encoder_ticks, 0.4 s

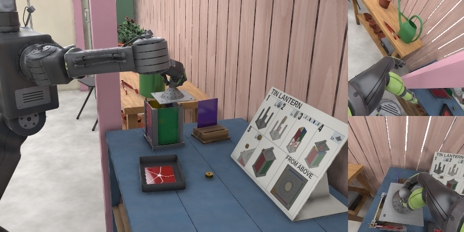R joints 107 61 -106 122 51 -65 119, 522 -210 1062, 31 43 -85, 81 -58 0, 19, tips 15 29 124, 24 62 125, 6 64 125, -10 42 56, -22 42 51. L joints -14 51 59 137 93 -90 86, 328 324 1132, 31 -83 -46, -79 -50 37, 96, tips 15 12 123, 21 -106 124, 4 -106 125, -13 -107 122, -28 -104 102. Torso joints 440. Base. Camera -386 -1243 1427, 62 70 -34, 75 -66 0
3270,2741,840,3441,2632,1309,3404,19,15,29,124,24,62,125,6,64,125,-10,42,56,-22,42,51,1891,2626,2722,3605,3102,1023,3030,96,15,12,123,21,-106,124,4,-106,125,-13,-107,122,-28,-104,102,440,0,0,2048

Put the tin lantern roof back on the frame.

3251,2651,837,3454,2596,1266,3499,4,17,49,117,22,53,122,6,55,121,-10,42,57,-21,42,51,1890,2624,2721,3606,3101,1023,3028,96,15,12,123,21,-106,124,4,-106,125,-13,-107,122,-28,-104,102,441,0,0,2048
